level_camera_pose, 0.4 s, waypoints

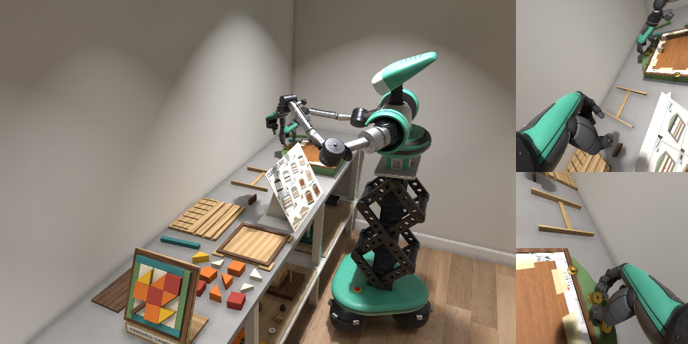R 186 994 2469, 0 100 -1, -96 0 -27, 32, tips 15 24 124, 24 70 125, 7 70 125, -10 40 66, -22 39 59. L 93 740 1970, 0 100 0, 52 0 -86, 20, tips 15 -22 124, 15 -71 125, 6 -43 74, -10 -41 66, -21 -39 60. Base. Camera 1089, 0 43 90, 100 0 0
R546748867500600499404500473032t500500500i500500500m500500500r500500500l500500500 L523685742500600500552500414020t500500500i500500500m500500500r500500500l500500500 B500500500

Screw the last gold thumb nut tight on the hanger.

R545750868500600499403500474031i500500501r500501500 L523685742500600500551500414020r500500499
